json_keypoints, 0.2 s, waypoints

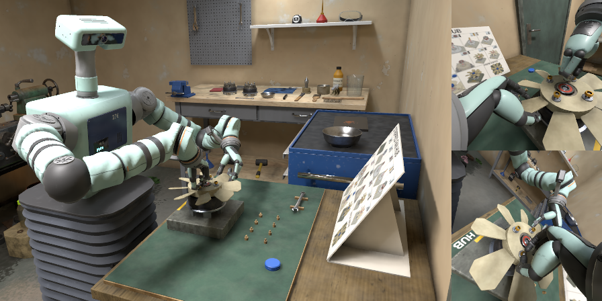R 433 -35 136, 1 0 -100, 11 99 0, 3, tips 14 28 91, 15 51 92, 5 36 62. L 463 75 120, -26 -59 -76, -92 40 0, 20, tips 13 -16 105, 13 -62 106, 5 -36 61. Base. Camera 885 -912 583, -37 87 -32, 93 37 -4
{"right": {"points": [432.1, -34.8, 255.7, 431.6, -46.4, 135.7, 434.1, -23.4, 135.7], "thumb": [14.4, 27.9, 90.6], "index": [14.9, 50.8, 92.1], "middle": [4.9, 36.5, 61.8]}, "left": {"points": [493.9, 145.5, 212.2, 444.7, 82.5, 120.4, 481.6, 66.5, 120.4], "thumb": [12.9, -16.1, 104.7], "index": [12.7, -61.6, 105.9], "middle": [5.1, -36.2, 60.9]}, "base": [0.0, 0.0, 0.000]}

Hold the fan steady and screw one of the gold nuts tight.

{"right": {"points": [432.1, -34.1, 252.5, 431.5, -44.2, 132.5, 434.1, -24.1, 132.5], "thumb": [15.2, 32.6, 88.8], "index": [16.1, 44.9, 90.4], "middle": [4.8, 36.4, 60.8]}, "left": {"points": [494.1, 145.5, 212.5, 445.1, 83.0, 120.4, 481.2, 67.2, 120.3], "thumb": [13.3, -16.1, 104.6], "index": [12.8, -59.3, 105.6], "middle": [5.1, -36.2, 61.1]}, "base": [0.1, 0.0, -0.001]}
